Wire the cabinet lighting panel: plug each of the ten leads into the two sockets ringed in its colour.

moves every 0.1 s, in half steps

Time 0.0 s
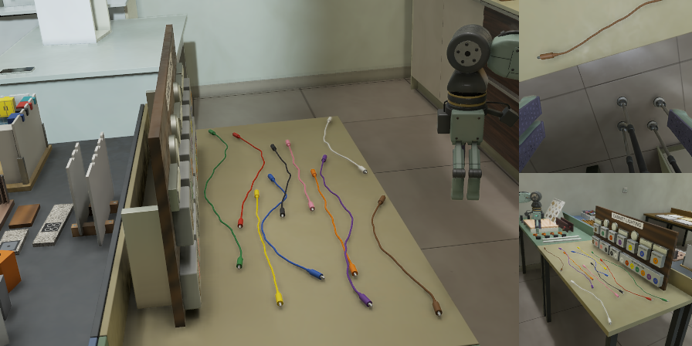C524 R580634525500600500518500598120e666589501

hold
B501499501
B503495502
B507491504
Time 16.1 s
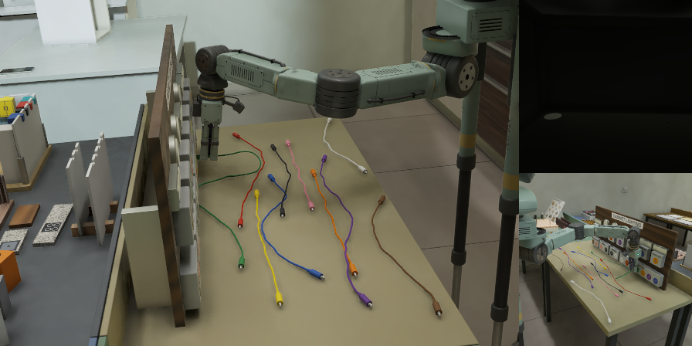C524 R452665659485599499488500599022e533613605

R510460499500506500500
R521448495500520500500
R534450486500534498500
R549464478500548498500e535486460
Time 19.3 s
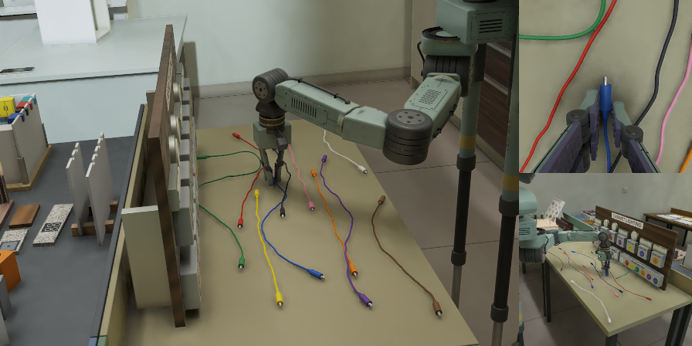C524 R494676639496599510595501531012e566630577

hold
hold
hold
hold
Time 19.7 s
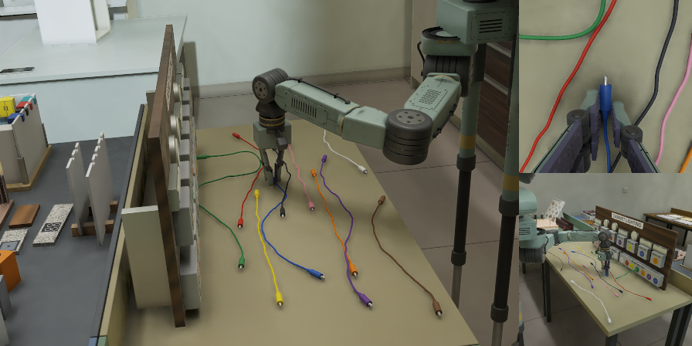C524 R494676639496599510595501531011e566630577

hold
hold
R500484502e498484500
R498466504500498498500
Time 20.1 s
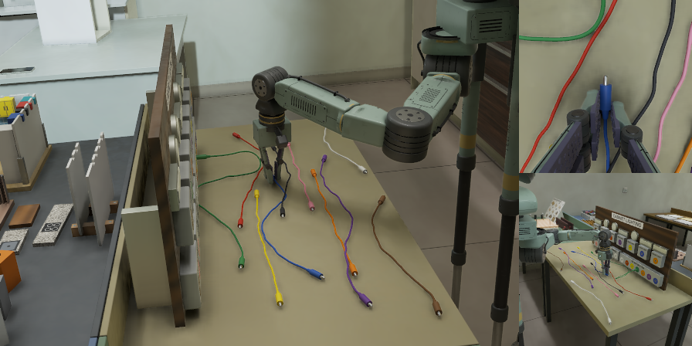C524 R494674639496599511595500531011e566629577

R489448509500484500500
R478440515500470500500
R467438524500454500500
R458442533500442500500e456452527
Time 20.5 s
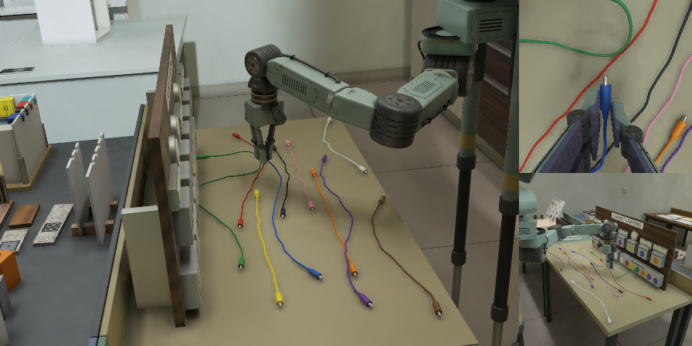C524 R488661643494599509583500556011e560622579

R453446540500438500500e451446534
R448448544500436500500
R446452542500436500500
R444452541500434500500
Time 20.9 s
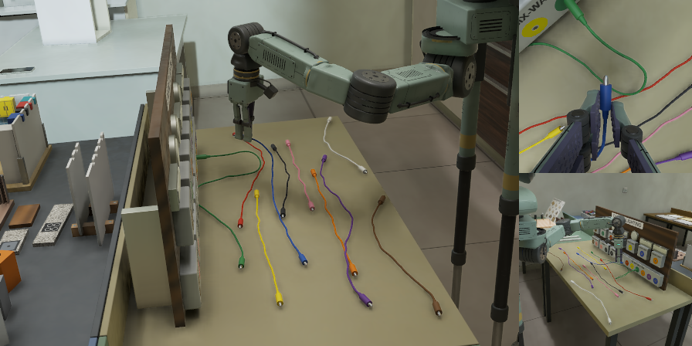C524 R477649653491599505547500588011e548611589

R446454542500436502500e453456553
R448452542500438502500e459450555
R455454537500444502500
R458458531500450502500
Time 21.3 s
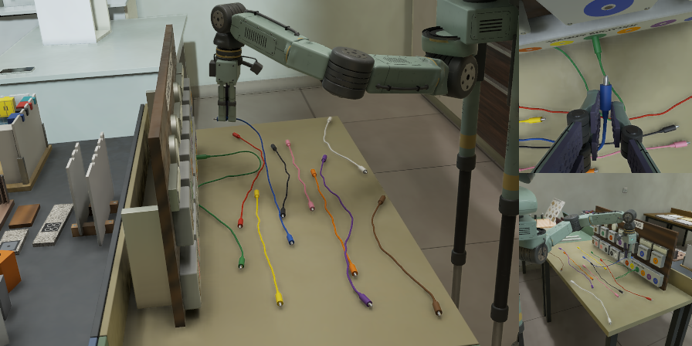C524 R466639661489599500503500600011e538601601

R457466523500464500500
R456474517502478500500
R463488509500490502500
R473500503
